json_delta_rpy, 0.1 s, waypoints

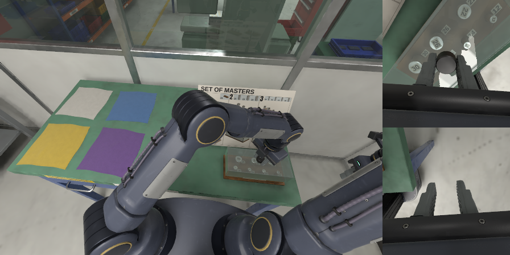R 292 -556 1001, 0 0 -100, -1 -100 0, 31. L 350 -255 968, 0 0 -100, -82 -58 0, 29. Base. Head 5 54. Camera 45 3 1580, 58 5 -81, 9 -100 0

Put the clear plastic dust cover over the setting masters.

{"right": {"position": {"x": 0.3, "y": 0.7, "z": -0.3}, "rotation": {"roll": 0.2, "pitch": 0.0, "yaw": -0.1}}, "left": {"position": {"x": 0.0, "y": -0.2, "z": -0.8}, "rotation": {"roll": 0.5, "pitch": -0.2, "yaw": 0.4}, "grip": 0.15}, "base": {"forward": 0.2, "left": 0.2, "turn_left": 0.0}, "head": {"pan": -0.2, "tilt": 0.0}}
